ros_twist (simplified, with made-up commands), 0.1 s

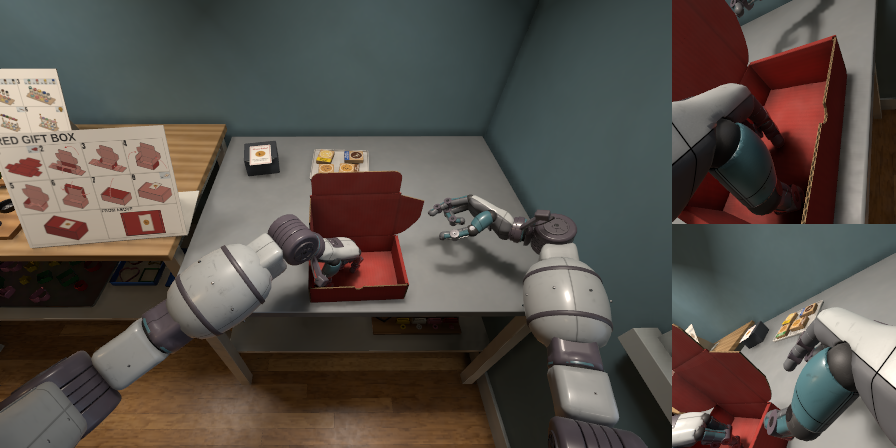R 656 -278 138, -12 94 -32, 99 13 1, 38, tips 21 18 153, 22 98 155, 9 55 93. L 565 -16 23, 0 0 -100, -61 79 0, 37, tips 22 -18 154, 22 -98 154, 9 -54 93. Base. Head 0 48. Camera 103 0 748, 67 0 -74, 0 -100 0

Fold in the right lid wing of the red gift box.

right_twist: {linear: {x: -0.012, y: 0.161, z: -0.006}, angular: {x: 0.00, y: 0.00, z: 0.00}}
right_gripper: {position: 0.038}
right_thumb: {thumb_x: 0.000, thumb_y: 0.000, thumb_z: 0.000}
right_index: {index_x: 0.000, index_y: 0.000, index_z: 0.000}
right_middle: {middle_x: 0.000, middle_y: 0.000, middle_z: 0.000}
left_twist: {linear: {x: 0.000, y: 0.000, z: 0.000}, angular: {x: 0.00, y: 0.00, z: 0.00}}
left_gripper: {position: 0.038}
left_thumb: {thumb_x: 0.000, thumb_y: 0.000, thumb_z: 0.000}
left_index: {index_x: 0.000, index_y: 0.000, index_z: 0.000}
left_middle: {middle_x: 0.000, middle_y: 0.000, middle_z: 0.000}
cmd_vel: {linear: {x: 0.000, y: 0.000}, angular: {z: 0.00}}
head: {pan: 0.00, tilt: 0.00}
